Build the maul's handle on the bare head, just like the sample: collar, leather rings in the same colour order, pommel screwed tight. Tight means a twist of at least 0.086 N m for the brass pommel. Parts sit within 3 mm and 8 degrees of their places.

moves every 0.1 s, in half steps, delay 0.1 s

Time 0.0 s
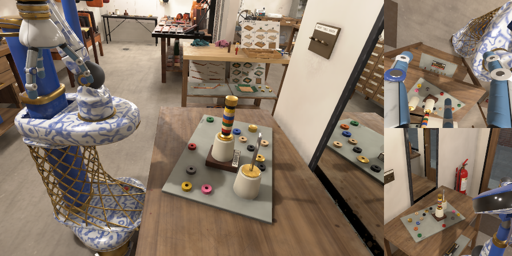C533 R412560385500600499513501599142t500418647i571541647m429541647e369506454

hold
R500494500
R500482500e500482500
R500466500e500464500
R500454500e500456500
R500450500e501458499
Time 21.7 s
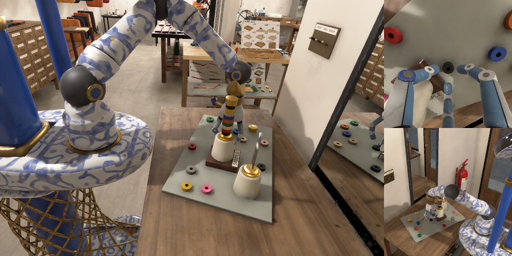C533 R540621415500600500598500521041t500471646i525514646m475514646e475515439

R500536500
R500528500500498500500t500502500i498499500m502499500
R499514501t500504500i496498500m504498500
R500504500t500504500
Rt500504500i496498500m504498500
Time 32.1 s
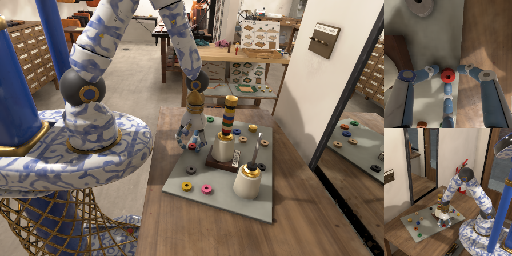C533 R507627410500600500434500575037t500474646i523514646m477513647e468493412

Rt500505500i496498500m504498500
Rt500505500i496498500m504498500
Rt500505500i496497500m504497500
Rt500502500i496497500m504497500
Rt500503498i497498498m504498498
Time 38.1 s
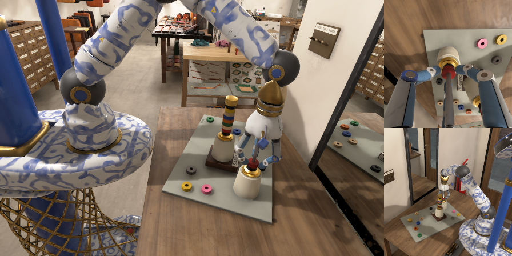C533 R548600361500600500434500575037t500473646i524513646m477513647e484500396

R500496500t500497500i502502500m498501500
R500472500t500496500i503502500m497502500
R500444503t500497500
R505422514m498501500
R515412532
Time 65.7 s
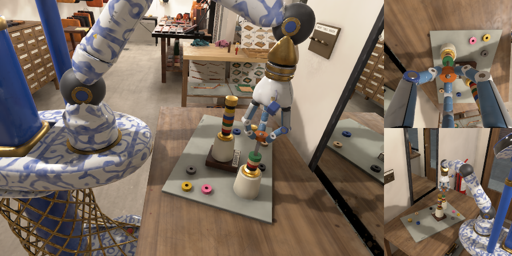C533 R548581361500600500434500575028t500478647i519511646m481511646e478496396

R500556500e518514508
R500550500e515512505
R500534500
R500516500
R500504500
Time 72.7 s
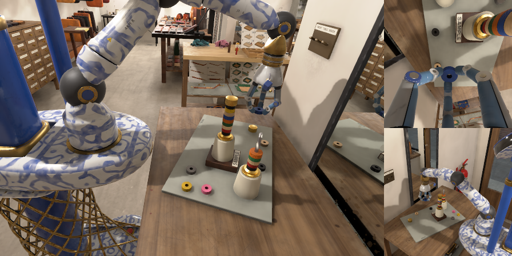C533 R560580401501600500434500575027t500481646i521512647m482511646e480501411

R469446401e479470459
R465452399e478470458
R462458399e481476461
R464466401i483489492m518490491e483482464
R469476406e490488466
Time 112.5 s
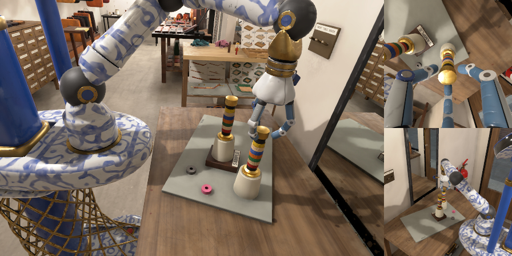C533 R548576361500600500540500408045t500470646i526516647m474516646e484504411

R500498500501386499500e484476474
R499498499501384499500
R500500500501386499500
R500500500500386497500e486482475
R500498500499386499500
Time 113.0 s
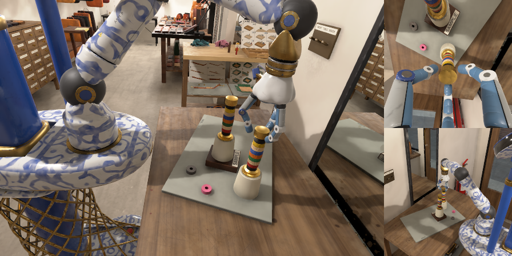C533 R548576361500600501600500491045t500470646i526516647m474516646e480498403

R499498501499386499500
R500498500500384500500
R500500500500384500500e491490476
R500500500500386500500
R500498500501386499500
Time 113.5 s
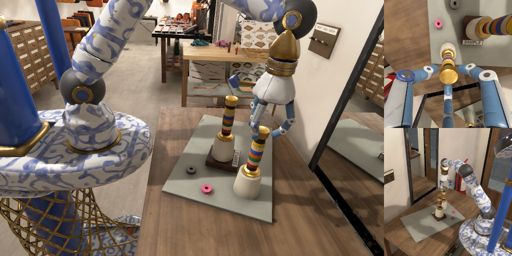C533 R548576361500600500554500584045t500470646i526516647m474516646e476495396

R499498499501386499500e491492481
R500500500500386497500
R501500501499386499500
R500498500500394500500t500503500i497497500m503498500
R500498500500422500500t500504500i496497500
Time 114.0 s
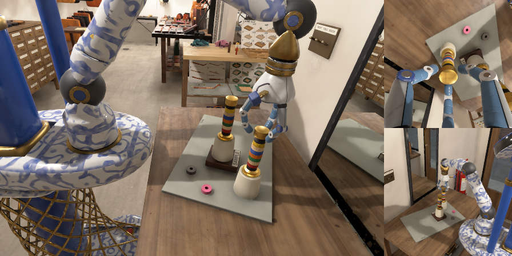C533 R548576361500600500453500588045t500470646i526516647m474516646e475493390

R500500500501452499500t500504500i496497500m504497500
R499500501501474499500t500504500i495497500m504498500
R499500499500488500500t500504500i495497500m504498500
R500500500500500500500t500504500i499500500m504498500
R500500500500512500500t500501500i498499499m501499500
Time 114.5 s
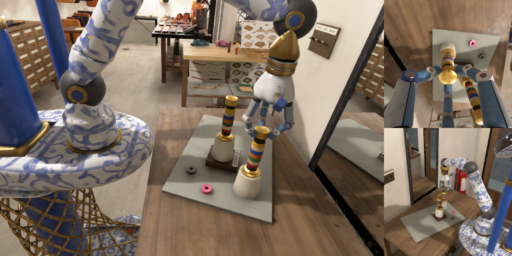C533 R548576361500600500426500567033t500476647i521512647m478513647e474492389

R500500500500528500500t500505498i491495496m507496497
R500502500500550500500t500510496i484491493m513492494e505504514
R500502500499582501500t500513495i481489491m517490492
R500500500499608501500i482490491m516490492
R501500499500618500500
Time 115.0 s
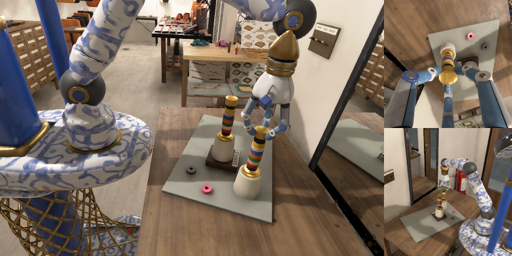C533 R548576361500600500478500598030t500477646i520511647m480512646e475493392

R500502500501618501500t500511495e512510525
R500502500501620501500i482492491
R501502499499620501500
R501502499499620501500e514514528
R501502499501618501500
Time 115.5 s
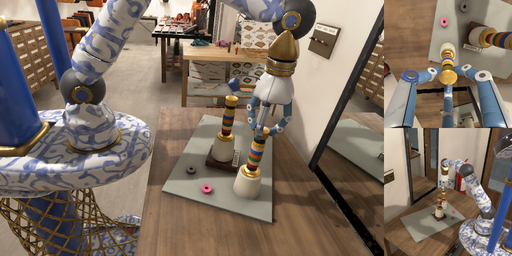C533 R548576361500600500571500571030t500477646i520511647m480512646e477496399

R501502499501618501500
R501502499500618503500e516518529
R501502499499618501500
R501502499499620501500e515522532
R500502497500620500500
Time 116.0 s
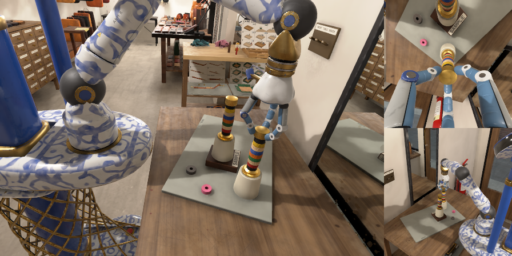C533 R548576362500600500595500468030t500477646i520511646m480511646e481500406

R500502497501620501500e520526531
R500502497501618501500
R501502499499620501500
R499502499499618501500e520532528
R500502497501618501500
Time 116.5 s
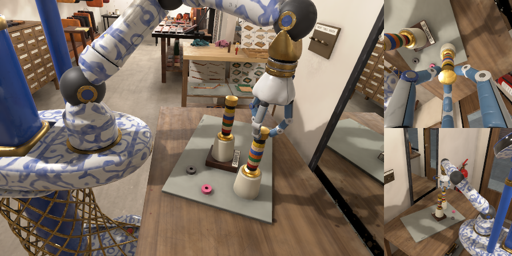C533 R548576361500600500501500400030t500476646i520511646m480511646e486508414

R501502499501620501500
R501502499499620501500t500513495i483493493m515492493e521536524
R500502500499618501500
R501502499500618500500e519536518
R500502497501618501500
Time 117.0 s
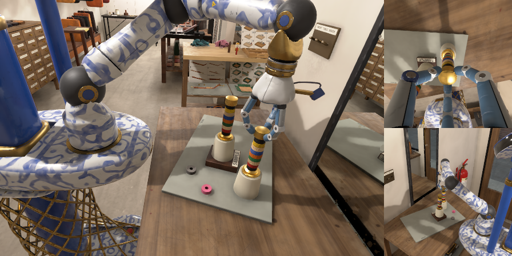C533 R548576362500600500416500446030t500477646i520511646m479512646e491516420

R499502499501606501500t500508497i489494495m511494496
R501502499501566501500t500502499i497498499m503498499
R501502499500526500500t500499500i501500500m500500499
Rt500498500i501500500m499500500
R500502500t500498500i502501500m499500500
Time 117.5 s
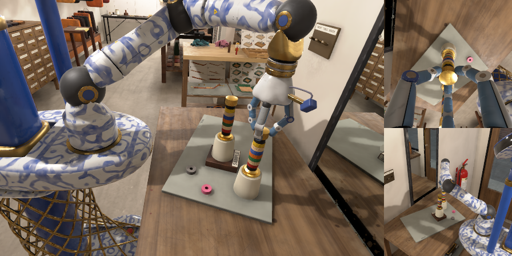C533 R548576361501600500400501507034t500476646i521512647m477513646e493520421

Rt500497500i502501500m499500500e504506502
Rt500495500i505503500m496502500
Rm496503500
Rt500497500m497502500
R500498500500490500500m500501500
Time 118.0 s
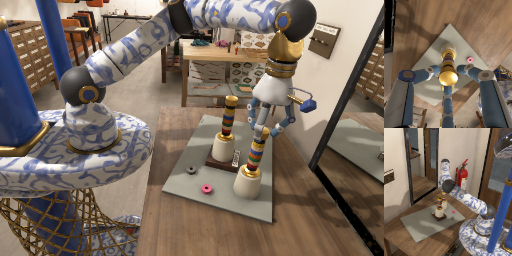C533 R548577361500600500400500507044t500471646i526515647m473515647e493521421

R500498500500464500500
R500498500500436500500
R499498499500410500500e488476489
R500498500500392500500
R499500501500386497500
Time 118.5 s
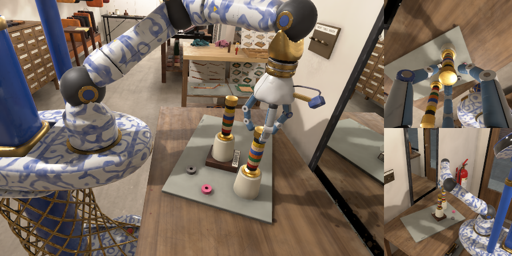C533 R548576361499600500417500444045t500470646i526515647m474516646e491515419

R500500500500386497500e481470485
R500498500499386499500
R500498500500386500500t500499501
R500498500501386499500e483472478
R500498500501384499500
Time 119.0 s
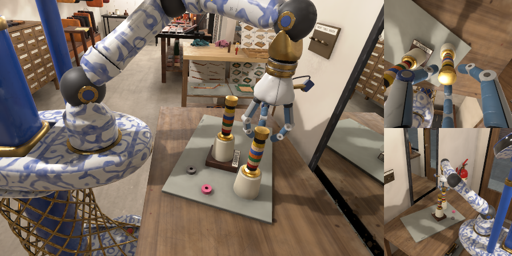C533 R548576361500600500499500400045t500469647i526515647m474516646e486507413

R500500500499386499500
R500500500499384499500e483474475
R499498501501384499500
R500498500501386499500e487480474
R499498499500386500500
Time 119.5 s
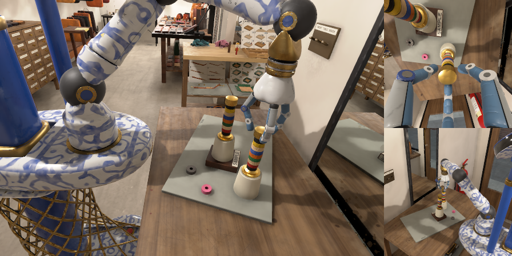C533 R548576361500600500593500463045t500469647i526515647m474516646e481500406

R499500501500386500500
R500500500501386499500
R500500500500386497500e488486475
R500498500500386497500
R500498500500386500500
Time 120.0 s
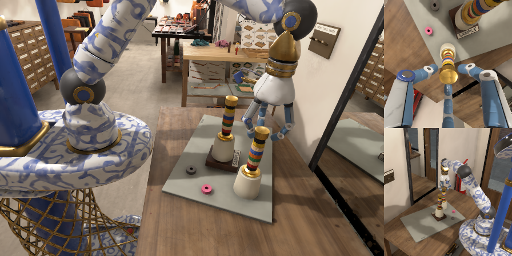C533 R548576361500600500583500556045t500469647i526515647m474516646e477496399

R499498499500386500500
R500500500501386499500e491492481
R499500501500386497500
R501500501499386499500
R500498500500386500500
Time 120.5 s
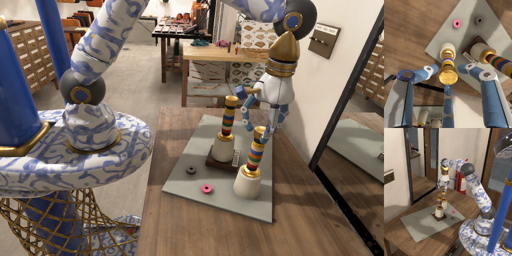C533 R548576361500600500491500600045t500469647i526515647m474516646e475493392

R500498500500396500500t500506500i496497500m503498500
R499498499501426499500i495497500m504497500
R499500499501454499500t500506500
R500500500500476500500t500506500i495497500m504497500
R501500501500490500500t500506500i495497500m504498500
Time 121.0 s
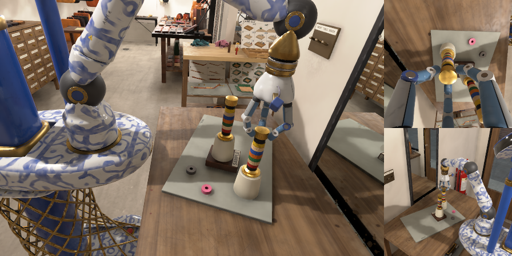C533 R548576361500600500427499569035t500476647i522513647m477513646e474493389

R500500500500502500500t500501500i495497500m504498500
R500500500500514500500t500505497i494497497m505497498e501502510
R500502500500530500500t500510495i488493494m511493495
R500502500500552500500t500515493i483491490m517490491
R500500500500584500500i483491491m516490492
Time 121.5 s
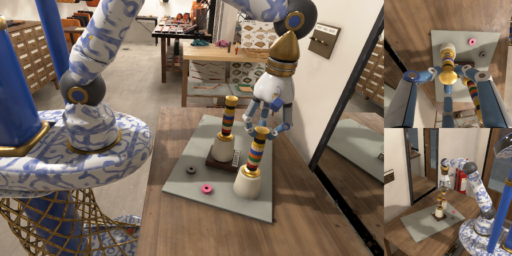C533 R548576361500600500443500582029t500478646i520511647m479512646e474493390

R501500501499608501500
R501500501499618501500e510508526
R501500501500620500500
R500500500501618501500
R500502500501618501500e514512528
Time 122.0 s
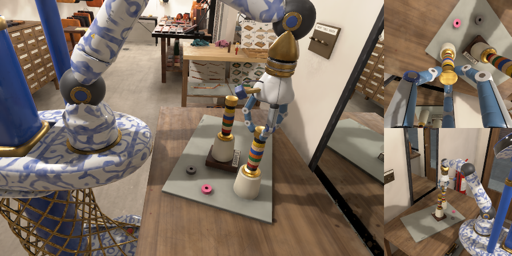C533 R548576361500600500545500589029t500478646i520511646m480512646e476495396

R501502499499620501500
R503500500499620501500
R501502499501620501500
R501502499501620501500e516520529
R501502499500618503500
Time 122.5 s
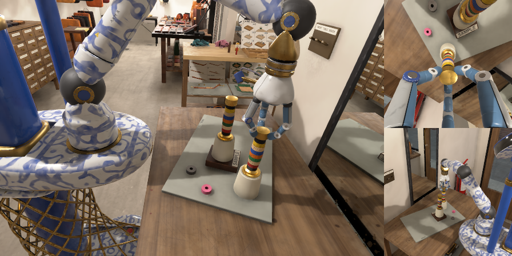C533 R548576361500600500600500509029t500478646i520511646m480512646e480498403

R501502499500618503500
R500502497499620501500e517522531
R500502497499620501500
R501502499500618500500e520528531
R500502497500620500500
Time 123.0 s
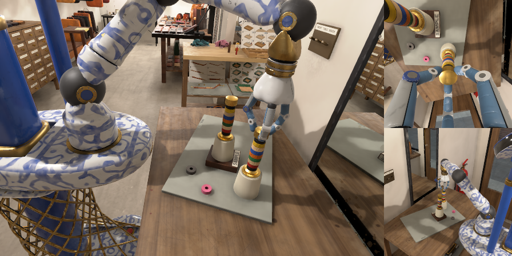C533 R548576362500600500552500415029t500478646i520511646m480512646e484505411

R500502497500620503500
R500502497500618503500e521534524
R500502497500620500500
R499502499500618500500e520534522
R500502497500620503500
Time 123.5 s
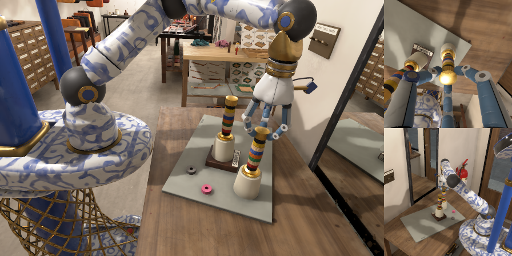C533 R548576362500600500436500423029t500478646i519511646m480512646e489513418

R500502497500618503500i484492492m514490492
R499502499500618500500e519536515
R499502499500602500500t500508497i490495496m509494496
R500500500500560503500t500501500i499499500m502499500
R500500500501524501500t500499500i501500500m500501500
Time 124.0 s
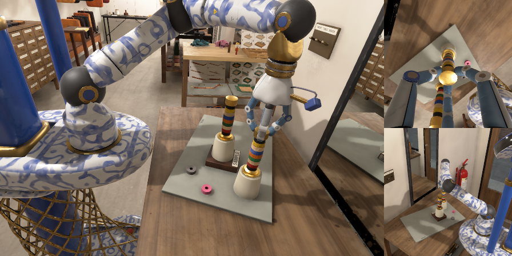C533 R548577361500600500400500501030t500478646i519512646m478512646e493521421

R500502500500506500500t500499500i501500500m499501500
Rt500498500i501501500m499501500
Rt500498500i502501500m498501500
Rt500494500i505503500m495503500
Rm496502500
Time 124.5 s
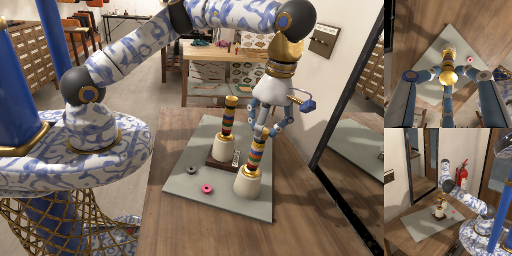C533 R548577361500600500400500507038t500474647i523513647m476514646e493521421

R499498499500484500500t500496500m498501500
R500498497500460500500i502501500
R499498499500430500500e493482493
R500498500501404499500
R500498500500390497500
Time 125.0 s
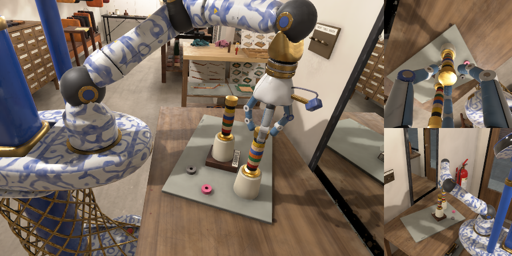C533 R548577361500600500409500459045t500470647i526515647m473515647e492517420

R500498500500386497500e482472486
R500500500499386499500
R500500500500386500500
R500498500501386499500
R500498500500386497500e481472479
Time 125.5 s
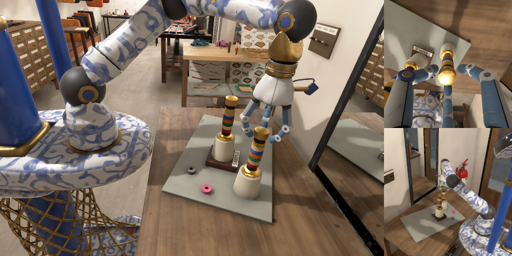C533 R548577361499600500483500402045t500470647i526515647m473515647e486508414

R500498500499386499500
R499500501500386500500
R499500499501386499500e484474474
R500498500501386499500
R501498501499384499500
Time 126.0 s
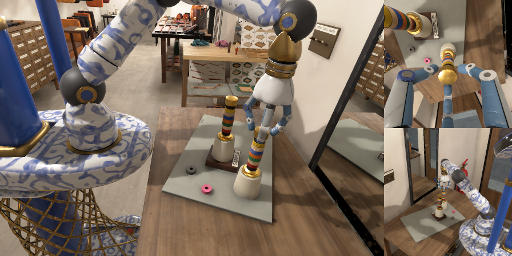C533 R548577361500600500585500447045t500470647i526515647m473515647e482501407

R500498500499386499500e484482474
R499498499501386499500
R500500500501386499500
R500500500500386500500e490486477
R500498500500386500500
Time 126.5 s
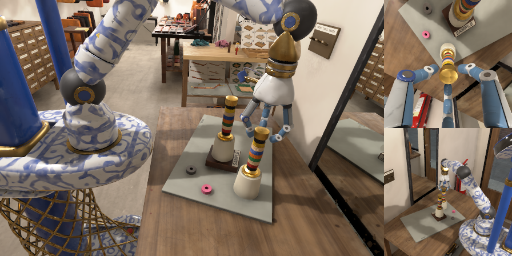C533 R548577361500600500592500540045t500470647i526515647m473515647e478497400

R500498500501384499500
R499500499500386497500e490490480
R499500501500386497500
R500500503500386500500
R499498499500386500500
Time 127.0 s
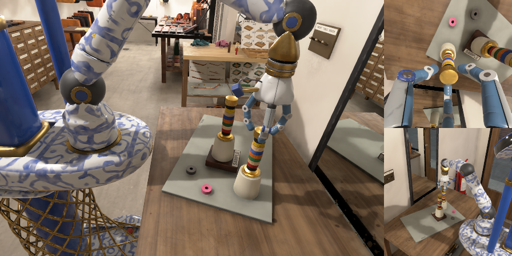C533 R548577361500600500497500600045t500470647i526515647m473515647e476494393

R499498499500386497500
R500500500500402497500t500506500i496497500m504498500
R500500500500432500500e497500494
R500500500500460500500t500506500i496498500m504498500
R500498500500478500500t500506500i495498500m504498500
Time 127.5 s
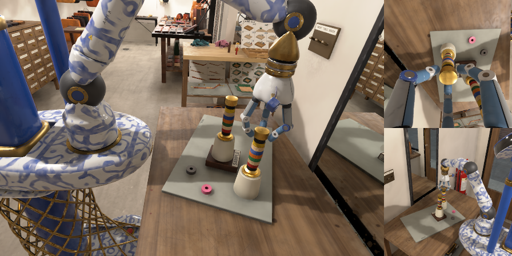C533 R548577361500600500428500570036t500476647i523513647m477513647e474493389

R500498500t500506500i495498500m504498500
R500500500500504500500t500500499i496497500m501500500
R500500500500518500500t500504498i497498498m504498498
R500500500500532500500t500509496i491495496m510494496
R500502500500558500500t500512495i488494494m512492494
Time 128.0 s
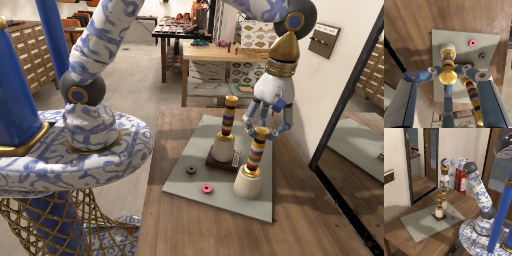C533 R548576361500600500432500573032t500477647i521512647m478513647e474493390

R500500500500592500500t500511496
R500500500500612500500t500511496i487493494m512492494e509506524
R500502500500620503500t500512495i486492493m513491493
R501502501500620503500t500513495i484491493m515490493
R501500501499620501500t500514494i483491492m515490493
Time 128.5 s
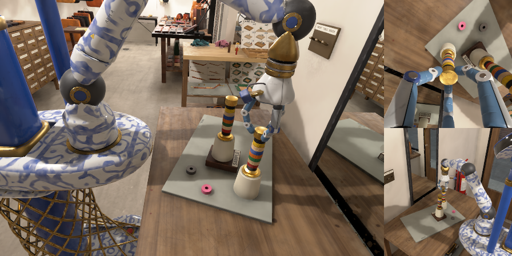C533 R548577361500600500518500598030t500479647i520512646m479513646e476495395

R500500500500618500500e511512527
R501502499500618500500
R503502500500620503500
R501502499500620503500
R501502499500620500500e515518532
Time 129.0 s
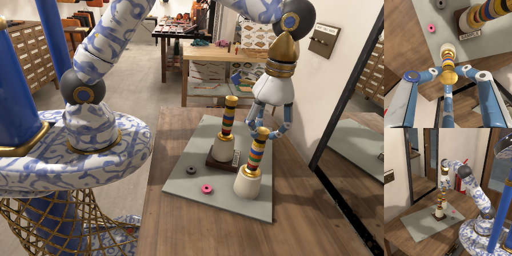C533 R548577361499600500599501516029t500479647i520512646m479512646e479498402

R501502499500618500500
R501502499499620501500
R500502497500620503500e518524529
R500502497501620501500
R500502497500618500500
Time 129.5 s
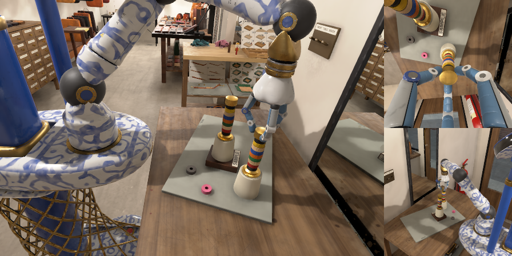C533 R548577362500600500566500425029t500479647i520512646m479512646e484504410

R500502497499618501500e520532528
R500502497500618503500
R500502497500620503500
R499502496499620501500e521534524
R500502497499618501500
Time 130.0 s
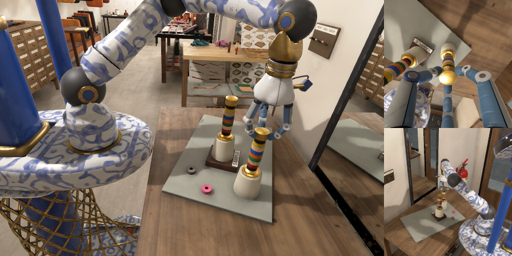C533 R548577361500600500451500413029t500479647i519512646m479512646e488512417

R500502500501618501500e522536521
R497502497501620501500
R497502497500620503500
R499502499499594501500t500507498i492495497m509495497e515530511
R499502499500550500500t500501500i500500501m501500500
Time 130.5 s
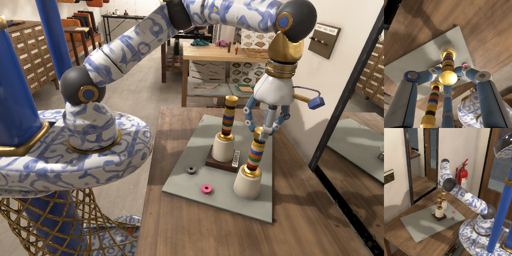C533 R548577361500600500400500492029t500479647i519512646m478512646e493520421

R499502499500518500500t500499500i501500500m499500500
Rt500499500i501501500m499501500
Rt500498499i502501499m499501499
Rt500498499i502502499m498501499
Rt500492500i505503500m495503500
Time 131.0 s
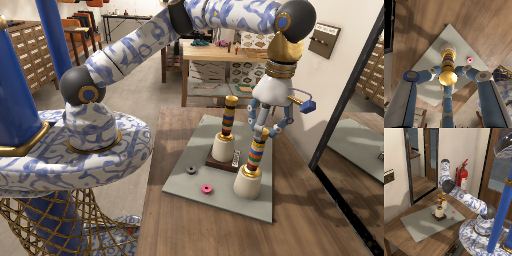C533 R548577361500600500400500507035t500476647i521513646m476513646e493521422

Rt500494500
R500498500500482500500m498502500
R500498500500456500500i502500500m501500500
R500498500500428500500
R500498500500402500500i501500500e488476489
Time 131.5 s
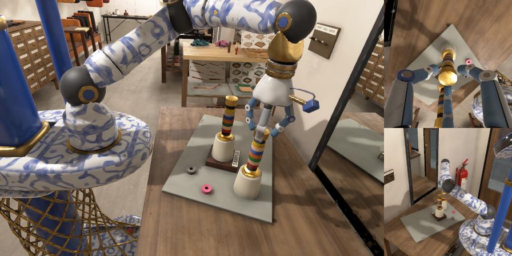C533 R548577361500600500401500485045t500469647i525515646m473515646e492518420

R499498501501388499500
R500500500501386499500
R500500500500386497500e482470484
R500498500500384497500
R499498501499384499500
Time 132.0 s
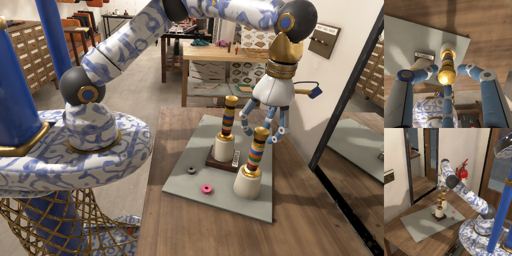C533 R548577361500600500474500403045t500469647i526515646m474515646e488510416

R500498500499386499500e483472478
R500500500501386499500
R500500500501386499500
R500498500500384497500e484476477
R500498500499386499500
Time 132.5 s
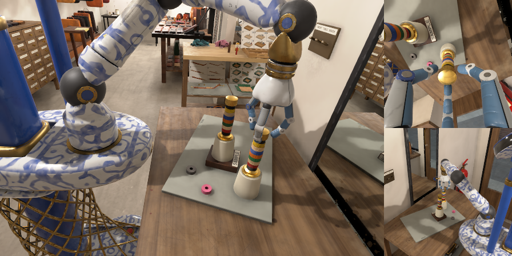C533 R548577361500600500573500432045t500469647i526515646m474515646e483502409

R500500500500386500500
R499498499500386500500
R500498500501384499500e486482475
R500498503501386499500
R500500500500386500500
